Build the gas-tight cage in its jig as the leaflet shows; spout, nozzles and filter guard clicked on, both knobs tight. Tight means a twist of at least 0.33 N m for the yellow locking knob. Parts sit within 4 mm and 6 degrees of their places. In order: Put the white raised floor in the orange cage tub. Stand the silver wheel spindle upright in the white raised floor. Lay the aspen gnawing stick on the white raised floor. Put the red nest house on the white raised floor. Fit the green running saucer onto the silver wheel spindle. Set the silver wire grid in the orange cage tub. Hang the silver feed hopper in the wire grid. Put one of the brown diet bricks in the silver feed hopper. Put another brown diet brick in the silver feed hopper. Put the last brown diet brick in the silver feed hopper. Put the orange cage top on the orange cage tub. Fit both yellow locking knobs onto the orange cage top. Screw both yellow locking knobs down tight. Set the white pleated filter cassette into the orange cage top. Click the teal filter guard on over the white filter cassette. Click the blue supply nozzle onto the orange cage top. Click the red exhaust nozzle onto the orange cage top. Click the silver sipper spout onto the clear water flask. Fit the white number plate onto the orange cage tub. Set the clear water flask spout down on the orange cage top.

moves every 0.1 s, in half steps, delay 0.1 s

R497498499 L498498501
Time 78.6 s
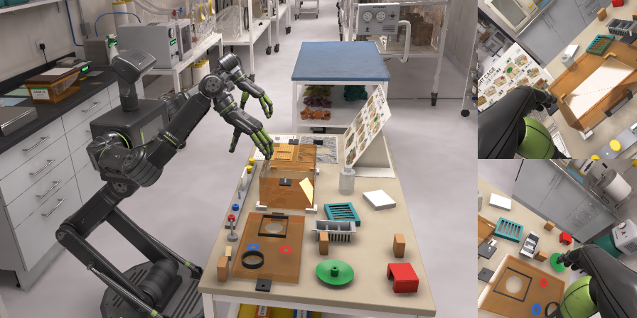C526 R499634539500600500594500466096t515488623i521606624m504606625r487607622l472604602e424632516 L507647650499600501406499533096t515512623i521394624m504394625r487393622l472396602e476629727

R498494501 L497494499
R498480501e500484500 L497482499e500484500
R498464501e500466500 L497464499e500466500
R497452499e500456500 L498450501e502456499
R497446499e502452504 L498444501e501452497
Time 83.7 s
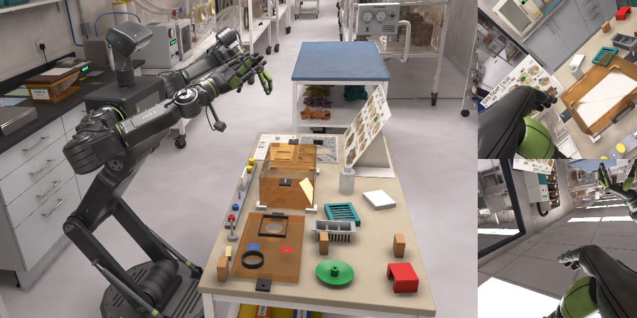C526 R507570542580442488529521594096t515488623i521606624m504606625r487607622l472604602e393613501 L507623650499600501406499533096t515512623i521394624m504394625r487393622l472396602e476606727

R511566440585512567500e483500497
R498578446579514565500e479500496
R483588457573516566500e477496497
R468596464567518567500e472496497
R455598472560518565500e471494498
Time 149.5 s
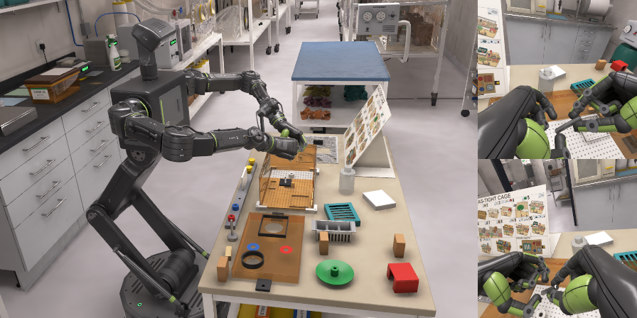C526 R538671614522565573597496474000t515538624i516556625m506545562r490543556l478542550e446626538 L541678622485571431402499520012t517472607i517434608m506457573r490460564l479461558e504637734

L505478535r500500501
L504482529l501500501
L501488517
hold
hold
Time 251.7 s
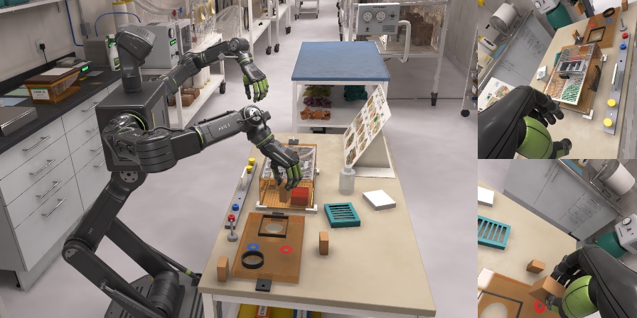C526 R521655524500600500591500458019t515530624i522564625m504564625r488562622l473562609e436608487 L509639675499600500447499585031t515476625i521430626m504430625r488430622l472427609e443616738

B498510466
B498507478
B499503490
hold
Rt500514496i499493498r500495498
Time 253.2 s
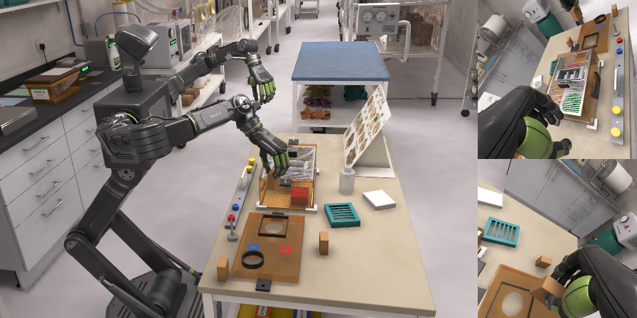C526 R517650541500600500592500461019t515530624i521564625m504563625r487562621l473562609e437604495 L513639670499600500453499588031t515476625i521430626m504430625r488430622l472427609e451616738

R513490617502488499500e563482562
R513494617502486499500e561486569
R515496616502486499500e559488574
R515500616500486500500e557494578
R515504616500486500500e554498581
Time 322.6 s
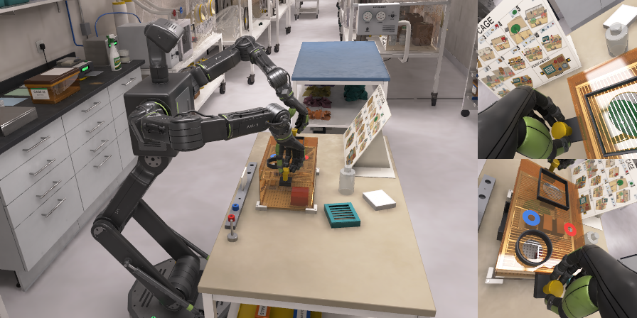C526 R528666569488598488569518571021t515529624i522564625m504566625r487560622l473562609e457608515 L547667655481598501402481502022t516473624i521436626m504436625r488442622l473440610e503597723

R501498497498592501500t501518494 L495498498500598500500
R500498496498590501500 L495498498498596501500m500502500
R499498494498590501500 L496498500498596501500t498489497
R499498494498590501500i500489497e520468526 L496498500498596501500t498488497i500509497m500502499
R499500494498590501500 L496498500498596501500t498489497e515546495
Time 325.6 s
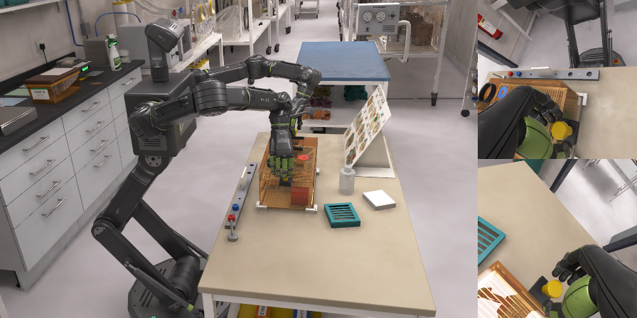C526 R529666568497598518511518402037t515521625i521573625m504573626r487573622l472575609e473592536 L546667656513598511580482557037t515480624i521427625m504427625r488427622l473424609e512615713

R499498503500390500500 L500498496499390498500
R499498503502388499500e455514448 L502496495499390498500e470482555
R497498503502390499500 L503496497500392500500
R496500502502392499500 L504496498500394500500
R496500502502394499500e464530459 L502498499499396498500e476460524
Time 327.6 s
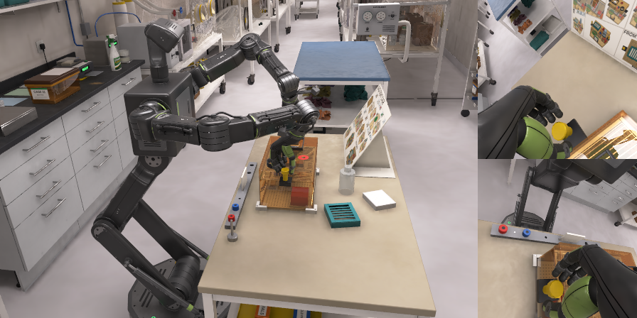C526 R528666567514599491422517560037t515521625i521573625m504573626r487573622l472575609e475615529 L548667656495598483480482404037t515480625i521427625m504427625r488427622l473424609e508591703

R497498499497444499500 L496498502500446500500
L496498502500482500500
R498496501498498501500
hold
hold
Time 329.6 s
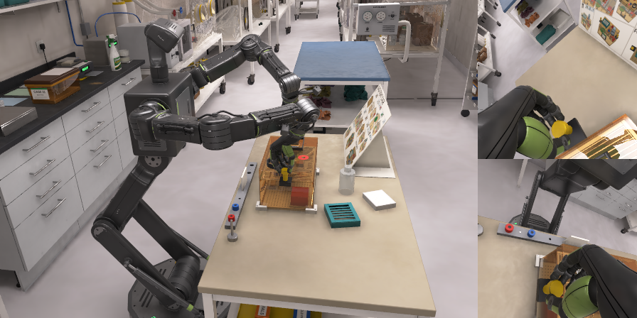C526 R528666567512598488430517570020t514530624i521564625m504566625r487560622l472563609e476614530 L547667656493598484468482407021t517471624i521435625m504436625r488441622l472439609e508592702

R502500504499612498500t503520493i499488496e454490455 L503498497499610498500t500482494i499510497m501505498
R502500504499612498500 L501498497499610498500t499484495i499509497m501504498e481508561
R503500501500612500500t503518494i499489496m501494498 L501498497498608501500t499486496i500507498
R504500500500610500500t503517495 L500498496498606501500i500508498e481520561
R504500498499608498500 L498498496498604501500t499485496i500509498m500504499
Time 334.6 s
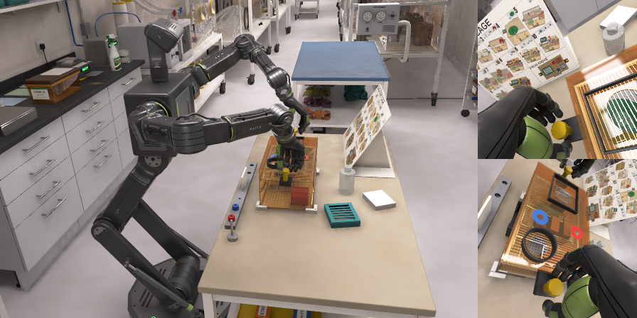C526 R528666568492598484543518589037t515521624i521573625m504573625r487574622l472575609e458610515 L547668656481598498403481487037t515479625i521427625m504427625r488427622l472425609e502595723

R496498500500390500500 L498498505500388500500
R496498500499390498500 L496496506501388502500
R496500500500390500500e552508549 L494498505501388502500e519500435
R497498499500390500500 L493500503501388502500e516502438
R497496499500390500500 L493498503500388500500
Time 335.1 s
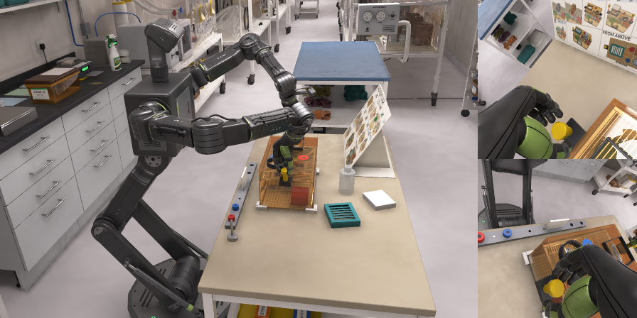C526 R528666567509599486447517583036t515521624i521573625m504572625r487574622l472575609e471615524 L548667656492598484462482409037t515479625i521427625m504427625r488427622l472425609e507592706

R497498499499396498500 L493498503500394500500
R497498499497432499500e522494530 L495498502501432502500
L496498502501474502500
R497498499497496499500 L496498502500496500500
hold
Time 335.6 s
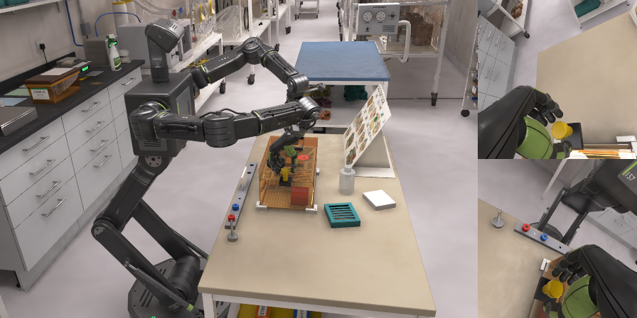C526 R528666567516598494409517538037t515521624i521573625m504573625r487574622l472575609e478614533 L547667657503599483522483404037t515479625i521427625m504427625r488427622l472425609e510594698

Rt500505500i500496500m500496500r500495500l500496500 Lt500494500i500505500m500505500r500506500l500505500
R498498501i500491500r500494500
Rt500505500i500496500m500496500l500495500 Lt500494500i500505500m500505500r500506500l500505500
Rt500504500i500496500m500496500r500494500l500495500 Lt500495500i500505500m500505500r500505499l500505500
Rt500504500i500497500m500496500l500495500 Lt500499500i500502500m500502500r500505500l500505500
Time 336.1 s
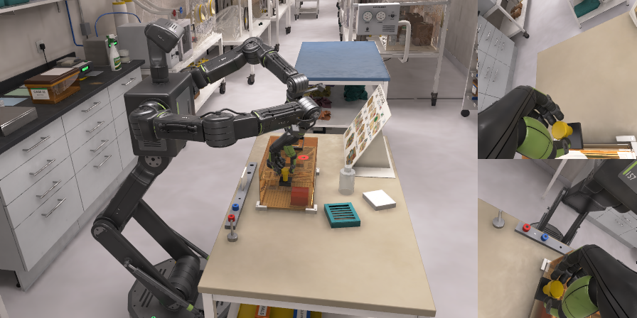C526 R528666567516598493409518538027t515526624i521567625m504569625r487568622l472571609e478614533 L547667657503599483522483404027t515474625i521432625m504432625r488433622l472430609e510594698

Rt500504500m500496500 Lt501492498i500503499
Rt500504499i500498500m500499500r500497500l501496500 Lt502481494i499508497m500503498r500502500
Rt501518494i499492497m500497498 Lt503471489i499513495m501506497
Rt503529489i499486495m501493497 Lt503468487i499515495m501507497
Rt503529489i499485495m501492497 Lt503469487i499516495
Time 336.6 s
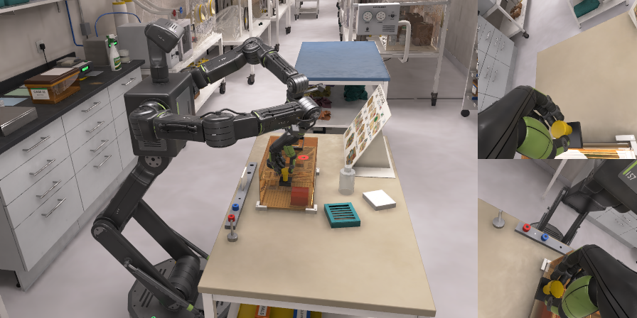C526 R528666567516598493409518538021t515530624i521565625m504567625r487563622l473564609e478614533 L547667656503599483522483404021t515470624i521435625m504435624r488437622l472435609e510594698

R497498503500504500500i500484495m501491497r500498500l500499500 L497498503500504500500t503468486i499518494m500509497r500501500l500502500
R495498504500540500500t501520493i500488496m500492498 L499498503500540500500t503469487
R496498506500582500500t501519494 L501498502500584500500t503470487i500517494e491488524
R498498505500604500500t502521492 L501498502497608499500t502471489i500517495m501508498
R501498506500610500500t503522492e458498455 L503498501497612499500t502473490i500516496m501507498e484490549
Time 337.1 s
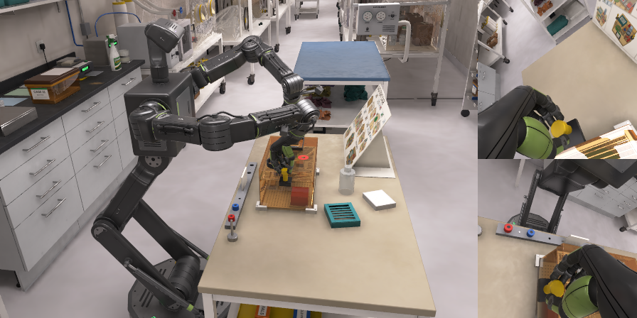C526 R528666567512598487431517571020t515530624i522564625m504567625r487561622l473563609e475615530 L547667656496599483482483403020t516470624i521435625m503435624r488438622l472436609e509593700

R501498506500610500500t503518494i499490497 L503498501500612500500t501475491i499515496
R502498504499608498500t503519493i499489497e450488457 L502498499500612500500t501477492i499513496m501506498
R503498503499608498500t503519494 L501498497498612501500t500480493i499510496m500505498
R503498503500608500500t502521493i499488496 L501498497497612499500t500483495i499508498m500504499e479516566
R503498501500606500500t502520493 L500498496497608499500t500485496
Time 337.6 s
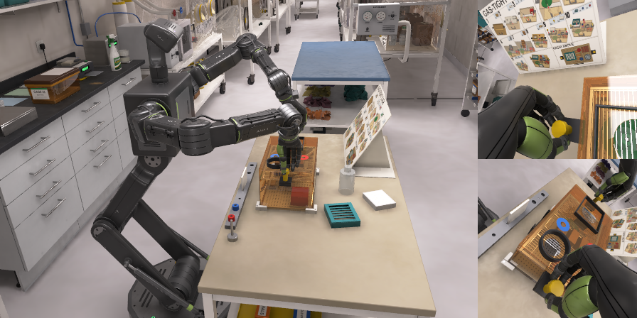C526 R527666568496598483524518595020t516531624i522565625m504567625r487561622l473563609e463613518 L547667656482598495408481467021t516471624i521435625m504435625r488438622l472437609e504593716

R504498498500602500500t501518494i499489496m501493497e468460488 L498498496498602501500t500482494i499509497
R504498498500600500500t501514496i499491498m501493498 L498500496498600501500
R503498497500598500500t501516495i499490497 L497500497497598499500t500483494i500509497
R503498497500594500500t502520493i499488496m500492497e497460512 L497498497497596499500t500480493i500510497m501504498e494530527
R500500496498592501500i499488496 L497498497498596501500t500477492i500511497m501505498
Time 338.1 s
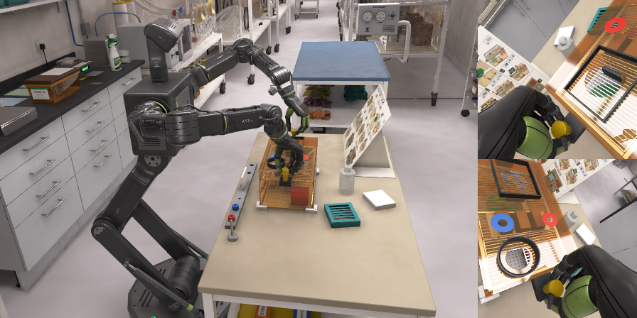C526 R528666569483598495594518530020t516530624i522565625m504567625r487560622l473563609e455601516 L546668656485598512424481562021t516471624i521435625m504435625r488438622l472437609e500602731

R499498494498592501500t501519493 L495498498500594500500t500475491i499512496
R499498494498596501500t501517494i499489497 L495498498500596500500t500474490i499513496m501506498
R499500494498600501500t501521492i499488496 L494498496500600500500
R497498493498604501500 L493498499499606503500
R497498493500608500500 L493498499499610503500
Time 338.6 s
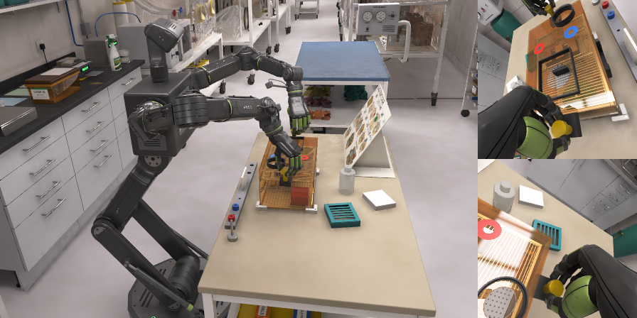C526 R528666569484598509587518454020t516530624i522565625m504566625r487560622l473563609e460595522 L546668656499598518494481598020t516470624i521435625m504435625r488438622l472437609e503610730

R494498492500610500500t501521493i499487496m500492497e546484554 L493498499501612502500e534518443
R494498492499610503500e545484557 L493498499500612500500t500476492
R492498492499610503500 L493498499500612500500
R491498495499610503500 L492498501503612501500
R489498496501610502500i498489497e536510541 L494498501503612501500t499478492i499513496e522500431
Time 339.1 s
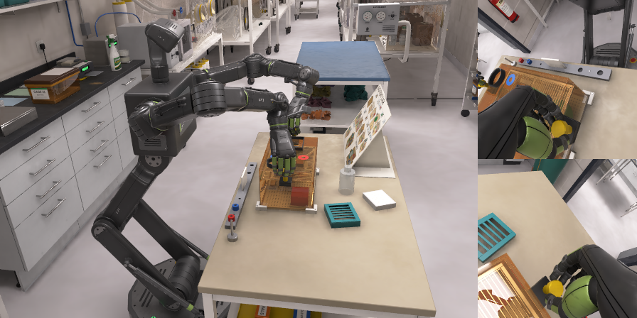C526 R529666568499598518507518402020t516530624i522564625m504566625r487560622l473563609e471592535 L547668656514599509581483556020t516470624i521435625m504435625r488438622l472437609e510615717

R490498498501606502500t501518494i499491497m500494498e531512534 L495498502503610501500t499482494i499511497m500506498
R490498498501574502500t501508498i500496499m500498499e521512523 L494498501503576501500t500492498i500504499m500502499
R491498500501532502500t500499500i501501500m500501500r500501500l500501500 L494498501503532501500t500501500i500499500m500499500r500499500l500499500
Rt500498500i500503500m500503500r500503500l500503500 Lt500502500i500497500m500497500r500497500l500497500
Rt500497500i500506500m500505500r500505500l500505500 Lt500504500i500495500m500495500r500495500l500495500
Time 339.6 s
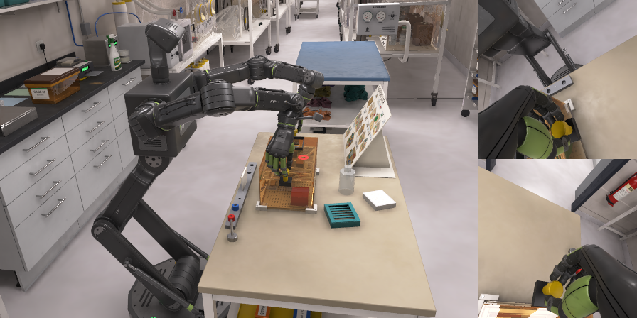C526 R529666567510598514447517417023t516527624i522564625m504566625r487561622l473564609e477594541 L547667657517599499599483496024t516472624i521434625m504434625r488438622l472436609e514615706

Rt500494499i500508500m500506500r500511500l500511500 Lt500508499i500492500m500492500r500489500l500489500
Rt499494499i500506500r500511500 Lt499507499i500496500m500495500
Rt499495500i499504500r500508500 Lt499505500
R498498501500496500500t499498500 L497498499500498500500t499501500
R501498502500464500500t500500501 L497498499500470500500t500499501
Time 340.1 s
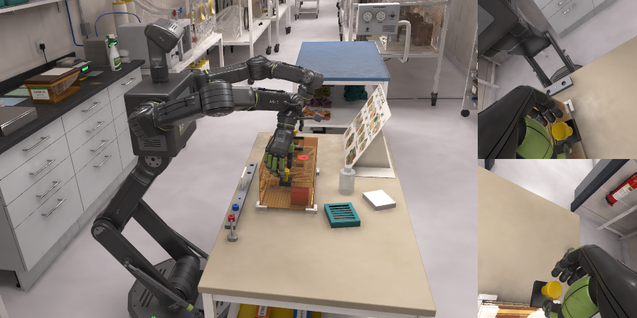C526 R528666567509598515447518417038t515520624i522572625m504572625r487573622l473575609e477594541 L546667656517599500599483496039t515481624i521428625m504427625r488427622l472425609e514615706

R501498502498426501500 L497498497501436502500
R499498503496404502500 L497498497500418504500i500499500e492506532
R500498504496398500500t500501500 L497498497498412505500
R499498503497396499500m500500501e468492464 L499496498497412503500e483500549
R499498503497396497500 L499498498496412502500
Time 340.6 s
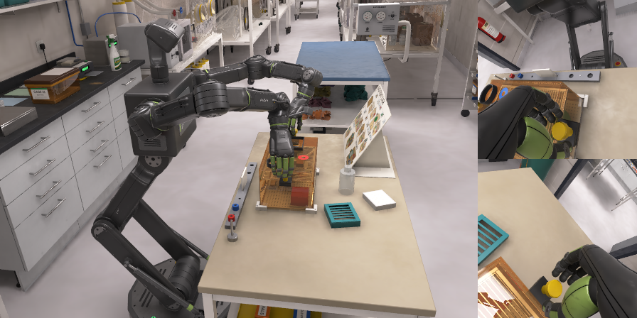C526 R529666568496599514527515405037t515520624i521573625m504573625r487574622l473575609e471592534 L546668656510599510577486562038t515479625i521427625m504427625r488426622l472425609e511616716

R497498503497398497500 L499498498496412502500
R497498503497398497500e456512450 L501498497496412502500e472494554
R496498502498398496500 L501498497496412502500
R495498502500398496500e448524447 L500498500496412500500
R495500502500402496500 L500498500496416500500
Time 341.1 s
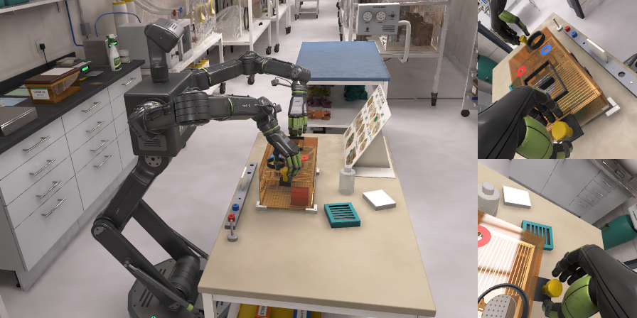C526 R528666568490599505590511459037t515521624i521573625m504573626r487574622l473575609e461594523 L546668656500599512515488598037t515479625i521427625m504427625r488426622l472425609e505614728

R496500500500406496500 L500496500496418500500e474478531
R496500500501410497500 L500498500496424500500
R497498499503416497500 L500498500497428497500
R497498499503420497500 L500498500497430497500e487470506
R497498497503420497500e497552484 L498496501497432497500
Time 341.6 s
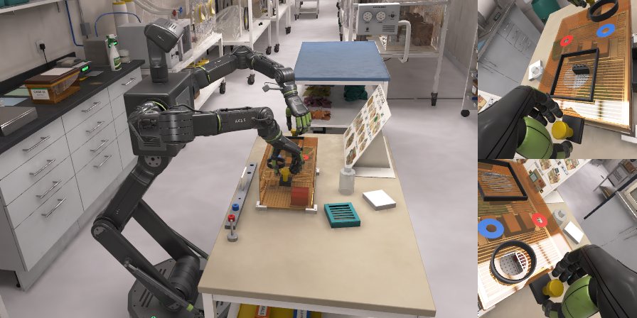C526 R528666568493600497588508547037t515521624i521573625m504573626r487574622l473575609e450604512 L547668655495600506441492580037t515479625i521427625m504427625r488426622l472425609e498607737

R496498500503418497500e510574489 L498498501497430499500e500486496
R495500498504414498500e523582498 L498500501499426498500e510498487
R497500497504406498500 L500500500498418496500
R497500497505398498500 L500496500498412496500
R498498496505396498500 L499496503500410496500
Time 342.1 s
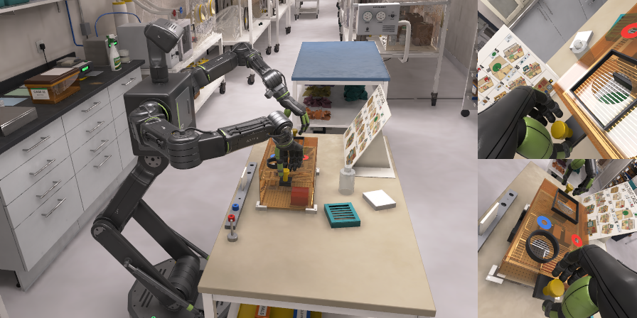C526 R527666568498600496533504594037t515521624i521573625m504573626r487574622l473575609e455619512 L547668655495600501404495529037t515479625i521427625m504427625r488426622l472425609e499605734

R498500496504396500500 L499498503502412495500
R499498498504396500500e577502564 L498498501502412495500e535484427
R498498501503420501500 L498498501501432497500
R498496501500460500500 L496498502502466499500
hold
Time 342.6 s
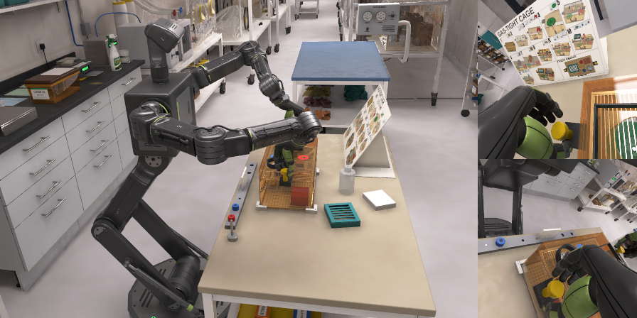C526 R528666567500600501452499588037t515521624i521573625m504573626r487574622l473575609e471622525 L547668656499600500408499460037t515479625i521427625m504427625r488426622l472425609e506601719

hold
hold
hold
hold
L500500500
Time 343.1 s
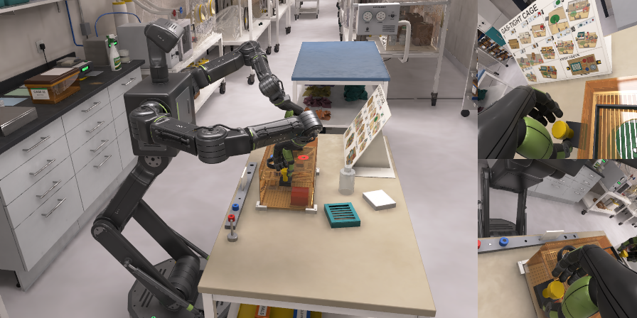C526 R527666567500600501451500587037t515521624i521573625m504573626r487574622l473575609e472622526 L547668656499600501409499459037t515479625i521427625m504427625r488426622l472425609e507601717

R498498501
hold
hold
Rt500505500i500496501m500494500r500494500l500496500 L496496502t500488500i500511501m500511501r500512500l501511500
R499498503 L494496501
Rt500505500i500495500m500494500r500494500l500496500 L494496501t500494500i500510500m500510500r500507500l500505500
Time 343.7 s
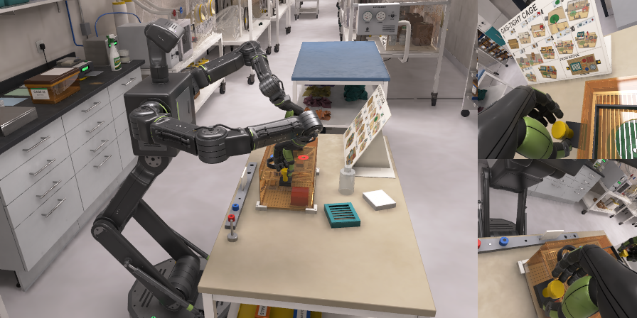C526 R528666567500600500451500587030t515524624i521570626m504568626r487570622l473572609e473622526 L547668656499600500409499459024t515473625i522434626m504434626r488435622l472433609e507601717

Rt500504500i500493500m500494500r500494500l500495500 Lt500498499i499502499m500501499r500506500l500506500
Rt500504500i500493500m500494500r500494500l500495500 Lt501488496i499508497m500503498
R496498502498506501500t500504500i500494500m500499499r500494500l500495500 L496498502500506500500t502477492i499513496m500505497
R496500500497540499500t500501500i500498499m500497499r500493500l500493500e473494475 L496496502500538500500t503467487i499519494m501509497e486502533
R496500500499578498500t501518494i499490496m501493497l500493500 L496496502500572500500t504463482i499522491m501511495
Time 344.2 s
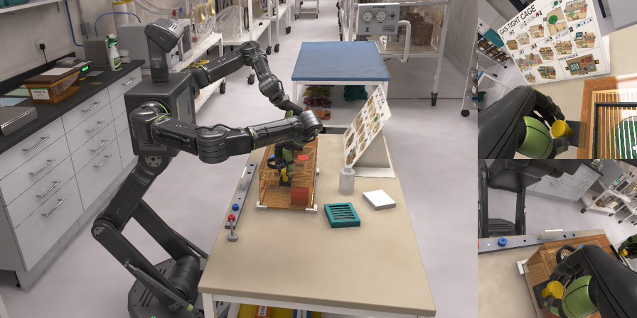C526 R528666568500600500456500590023t515527625i521564626m504565626r487562622l473566609e472622526 L547668656499600501407499463020t516470624i521435626m504435625r488441622l472438609e507601718

R496498502500596500500t504532487i499483493m501488496 L497496503499590498500t503463483i499523491r500501500l500501500e462516576
R499498503500600500500t506544477i499476490m501484493 L499496503497594499500t502465484m501512495
R499496503499596498500t506541478m501483493e432486456 L501496502498592501500t501468486i498522492m501511496l500501500
R499496503501592497500t506541478i497476490m501482492r500499500l500499500 L501496502498588501500t500472488i497519493m500510496
R502496504502588499500t505536483i495482493m501482493e453466477 L500496500497582499500t500475491i498517495m500509497
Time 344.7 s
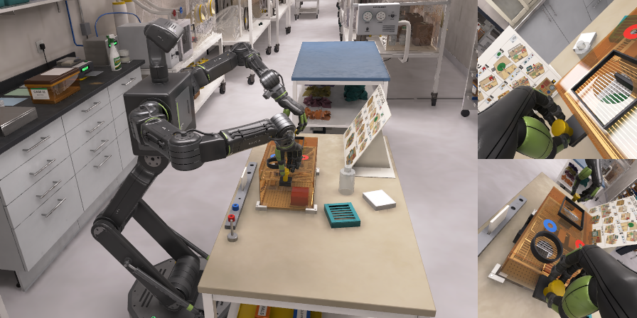C526 R527667568499600499539501592016t516532623i525559624m504566626r487558622l472560609e455620512 L546668656498600501410497542019t517469624i522435626m504435625r488442622l472440609e498605735

R501496502502584499500t504533485i495484494m500483494 L499496503497578499500t500477492i498516495m500508497
R501496502500580500500i498482492m501483493 L501496502497576499500t499479492
R500496500500578500500t504529488i498483494m501484494 L500496500499574498500t498481494i499514496
R502496499500576500500t504529487e507466510 L500496500500572500500t497483495m501506498
R502498499498580501500 L500496500500576500500t496482494i500515495m501506498
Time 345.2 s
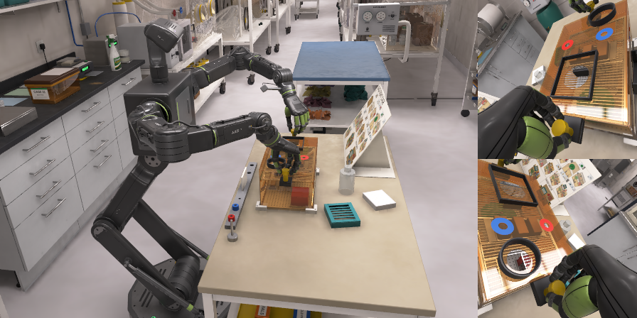C526 R527667569500600501591500540017t515532624i522561625m503566626r487557622l472559609e447613509 L546668656499600501459499591019t518469624i521434626m503436625r488442622l472440609e496611740

R499498498498584501500t505534484i498481492m502482493 L498496501498580501500t495482494
R501498497500590500500t506538480i498478490m502481492e547476532 L498496501498584501500t494483494
R500498496500596500500t506534483i498480491m502482492 L497496499500590500500t493483494
R499496494498600501500t507538480i498479491m501480491 L497496499500594500500t492481493i499517495m501506498
R499496494499600503500t509540478i498478490m501479491e574480563 L497496499500596500500t491479492i499518494m501506497e543506415
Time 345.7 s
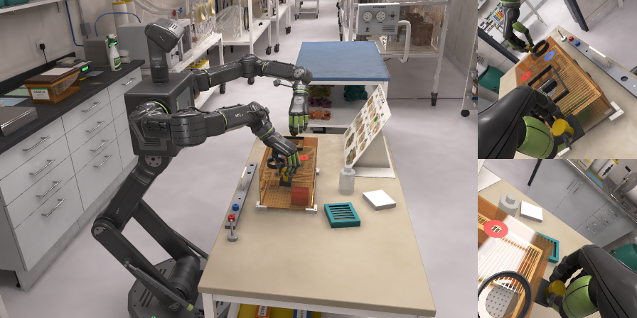C526 R529667570500600501592500462017t513532623i522560625m504567627r487557622l472559609e457605516 L547668656498600501534500594018t521468624i521434626m503436625r488442622l472440609e504618730

R497496493499602503500 L497496499499596498500i499519494m501507497
R493496490499602503500i499480491e566494569 L497496499501596497500t487481492
R491496489499584503500t515541478e549498555 L496496500502578499500t485482493m502506498
R489496490499546503500t519542477i501484493r500499499 L494494501502542499500
R487496490499518503500t513526492i500492497m500488496 L494494501502514499500t490491497i500511497m501503499
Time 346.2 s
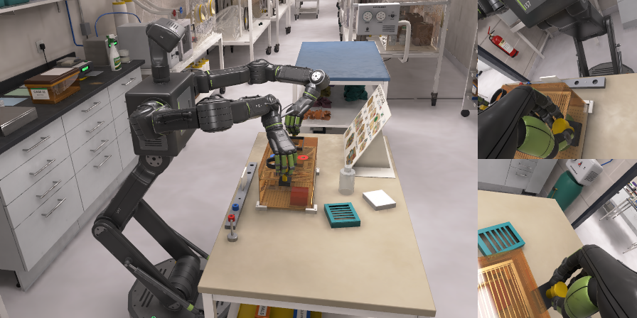C526 R530667570501600501536501407015t505531623i521555623m505567626r487558622l472559609e475602533 L548668656499600500590501544015t526466623i520433626m503438625r488442622l472440609e514619708

Rt502502500i499501500m499498500r500499500 Lt498499500i500501500m500500499
Rt500498500i498504500m499501500r500502501l500502500 L496496500t500502500i500497500m500499500r500498500l500498500
Rt501496499i498505500m499503499r500505500l500505500 Lt499504500i500495500m500497500r500495500l500495500
Rt504491500i499511501m500508499r499515500l499512500 Lt496511500i500491499m500491499r500486500l501489500
Rt508489501i499516501m500508499r501513499l499515500 Lt492513500i501493499m501490499r500487500l500489500
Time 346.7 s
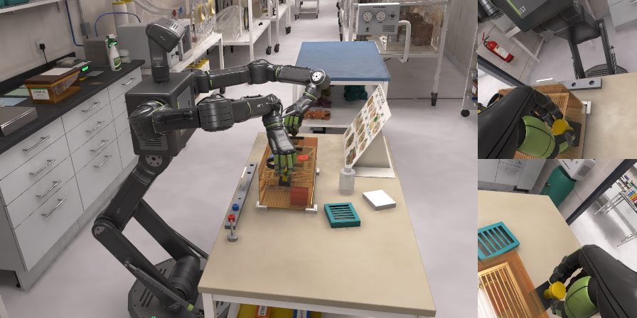C526 R529667569501600500533500406024t505526623i521561624m504570626r487560622l472562610e475602533 L547668656499600500591501542022t526469624i520429626m503435625r488439622l472437609e514619708

Rt509491501i499516500m500503499r501511500l500512500 Lt491510501i501498500m501492500r500490500l500489500
Rt506497501i500509500 Lt493504501i501502500m501497501
Rt503502500i500501500 Lm501500501l500497500
Ri501497501m500499500
R498498501500482500500t501502500m500499500 L496498500500488500500t499500500
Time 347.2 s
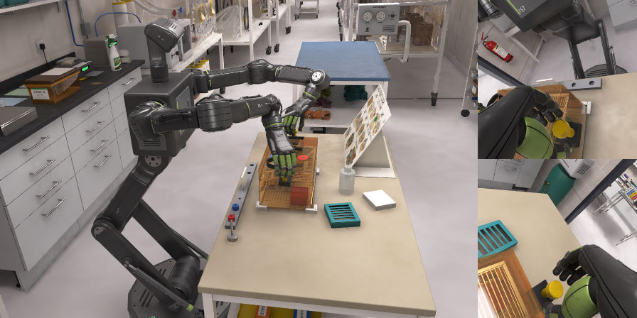C526 R529667568500600501533501406040t514519624i520575625m504574625r488574622l472576610e475602533 L547668656499600501591501542039t516480625i521426625m504426625r487426622l472424609e514619707

R496498502500446500500 L496498500500458500500
R494496501500418500500 L496496502500436500500e483498556
R494496501502406499500 L496496502500428500500
R494498501502406499500e434512440 L496496500500428500500
R496500500500406500500 L496498500500428500500
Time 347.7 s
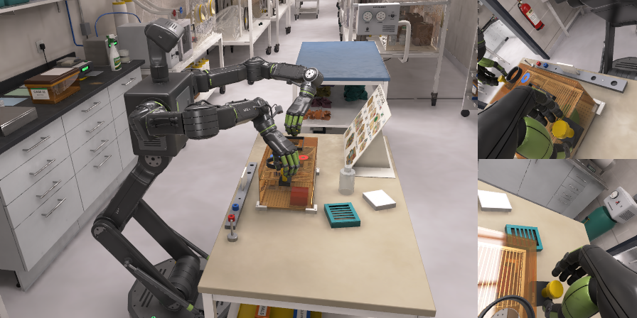C526 R528667569499600501581501442038t515520624i521573626m504574625r488574622l472576610e465603523 L547668656499600501562500578039t515480625i521426625m504426625r487426622l472424609e510619718

R496498500500406500500 L498498501499426498500e466488561
R496498500502406499500 L498498501499426498500
R497498499502410499500 L496498502500430500500
R497498497502418499500e470516481 L496498500500436500500
R497498499502424499500 L497496499500442500500
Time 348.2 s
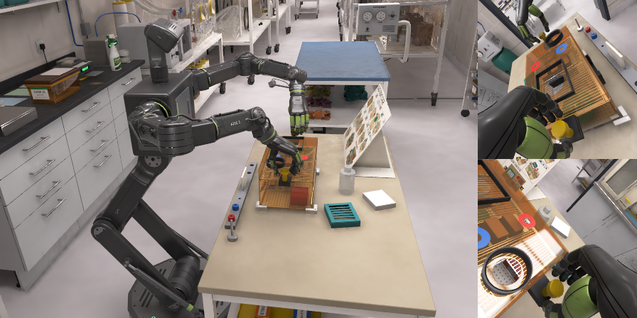C526 R527667569499600499597501523038t515520624i521573626m504574625r488574622l472576610e450609511 L546668656498600501500499600039t515480625i521426625m504426625r487426622l472424609e501617734

R499498498502424499500 L498498501500442500500
R499498498502424499500e507540497 L498498501500442500500
R497496499502440499500 L497496499497454499500
R497498499502468499500 L497496499497476499500
hold
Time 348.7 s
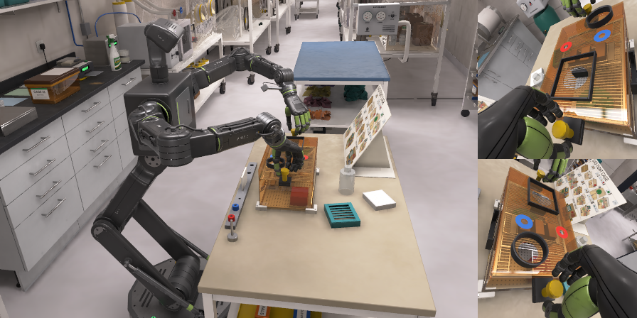C526 R527666568499600500566500575038t515520624i521573626m504574625r488574622l472576610e449615509 L546668656499600500454500589039t515480625i521426625m504426625r487426622l472424609e496612740

hold
hold
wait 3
L496498502502500499500
hold
hold
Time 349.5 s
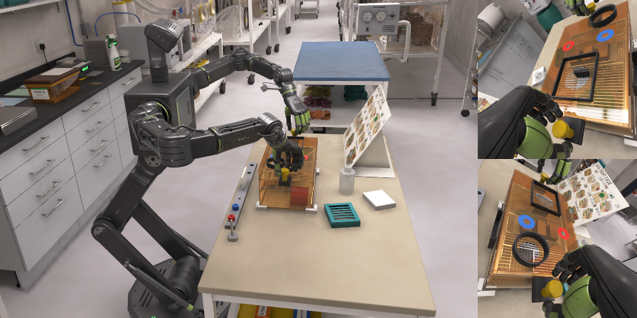C526 R527667568500600500565500576038t515520624i521573626m504574625r488574622l472576610e449616509 L546668656499600500453499588039t515480625i521426625m504426625r487426622l472424609e496612740

R496498500t500504500i500494499m500495500r500494500l500497500 L497498499t500494500i500505500m500505500r500505500l500504500
R494498501l500496500 Lt500496500m500504500r500506500l500506500
Ri500494500m500495500r500494499 Lt500486497i500507499m500504499r500506500l500506500
Rt500503500i500496500m500495500r500494499l500495500 Lt499495500i500505500m500505500r500505500
Rt500503500i500496500m500495500r500494500l500495500 Lt499496500i500505500m500505500r500506500l500505500
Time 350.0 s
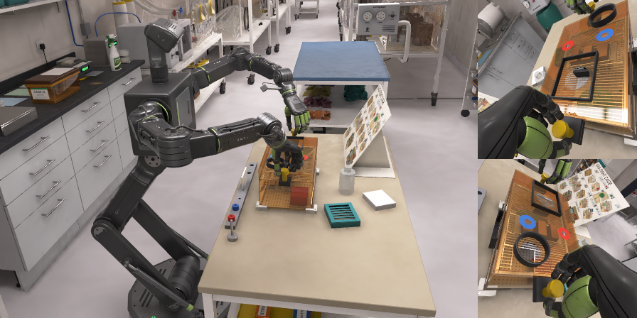C526 R527667568500600500565500576030t515524624i521568625m504569625r488568622l472573610e449616509 L546668656499600501453499589028t516474624i521431625m504430625r488432622l472429609e496612740

R498498501500506500500t500503500i500495500m500495500l500495500 L500498500500504500500t500504500i500499500l500505500
R498498501498532501500t500503500i500501500m500500499r500496500l501494500 L498498501500524500500t500499500i500502500m500501500r500505500l500506500
R498498501498562501500t500504500i500501500m500501499r500495500l501494500 L498498501500546500500t502480494i499510497m500504498e514514487
R497498499500576500500r500495500l500494500e493486499 L498498501500556500500t503466487i499519494m500509496
R498498501499578498500t500504500r500495500l500494500 L497498499500558500500
